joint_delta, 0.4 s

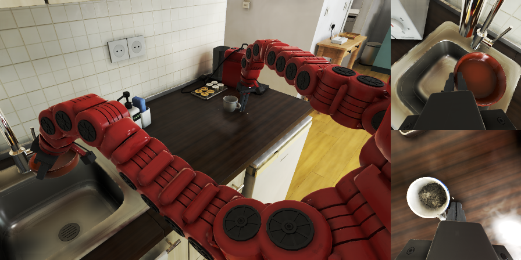R joints -12 32 21 -1 -3 -26 -6, 703 -385 913, 13 -6 -99, -42 -91 0, 1. L joints 44 23 -21 13 -28 -29 27, 781 421 1004, 50 31 -81, 66 -74 12, 7. Torso joints 686. Camera 179 453 1459, 58 -58 -57, -71 -71 1

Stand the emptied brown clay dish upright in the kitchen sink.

R506492502513536482310504 L498500501502503498499493 T497
